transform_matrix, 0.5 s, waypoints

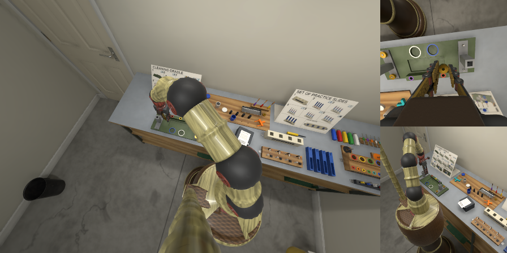R 393 523 148, 0 -2 -100, 3 100 -2, 25. Base. Camera 33 218 1015, 37 12 -92, 31 -95 0
matrix: -0.999 0.031 -0.004 0.393 0.031 0.999 -0.020 0.523 0.004 -0.020 -1.000 0.148; gripper: 0.025
base: 0.000 0.000 0.000

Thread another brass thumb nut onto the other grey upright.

matrix: -0.824 -0.567 -0.003 0.341 -0.567 0.824 -0.010 0.603 0.008 -0.007 -1.000 0.107; gripper: 0.017
